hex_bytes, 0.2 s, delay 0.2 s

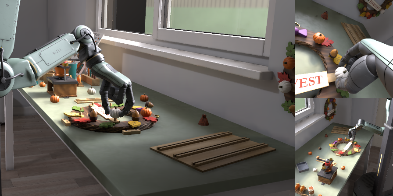R -87 312 1282, 0 100 0, 98 0 -22, 30, tips 19 29 149, 31 78 150, 7 78 150, -13 52 67. Base. Camera 380, 1 20 98, 100 -5 0

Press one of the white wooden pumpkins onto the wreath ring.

801800816800800800DD7800800800800800800800800800800800800800800800
